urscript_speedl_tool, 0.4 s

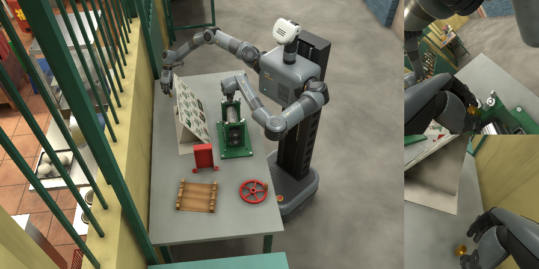R -349 1489 1812, -1 100 0, -33 0 -94, 34, tips 17 21 123, 26 72 124, 6 72 124, -13 40 67. L 39 1331 1503, -1 100 1, 6 1 -100, 11, tips 17 -31 123, 25 -60 125, 6 -57 125, -14 -43 57. Base. Camera 1547, -7 73 68, 100 9 0

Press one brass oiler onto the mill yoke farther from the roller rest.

speedl(in_tool([0.000, 0.000, 0.000, 0.00, 0.00, 0.00]), a=5) # right
rq_move(164) # right
set_thumb([0.000, 0.000, 0.000]) # right
set_index([0.000, 0.000, 0.000]) # right
set_middle([0.000, 0.000, 0.000]) # right
set_ring([0.000, 0.000, 0.000]) # right
speedl(in_tool([0.000, 0.002, 0.029, 0.00, 0.00, 0.00]), a=5) # left
rq_move(255) # left
set_thumb([0.013, -0.061, -0.053]) # left
set_index([-0.003, 0.038, -0.025]) # left
set_middle([0.000, 0.033, -0.025]) # left
set_ring([0.000, 0.000, -0.003]) # left
set_base([0.000, 0.000, 0.000])
